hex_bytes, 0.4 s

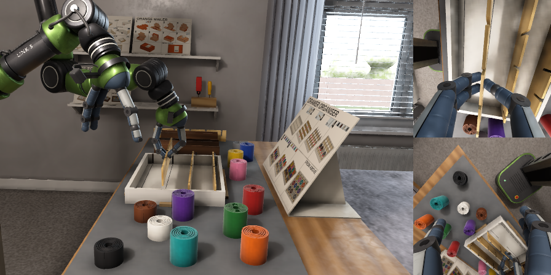R -193 172 737, 0 100 0, -82 0 57, 126, tips 0 -75 146, 12 74 147, -12 74 147. L -106 304 1021, -11 99 4, 99 10 1, 0, tips 0 9 144, 12 -8 146, -12 -7 146. Base. Camera 415, 1 24 97, 100 -4 0

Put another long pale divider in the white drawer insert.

80080080080080080000080080080080080080080080080081480581080480980CFFF800800800800800800800800800800800800
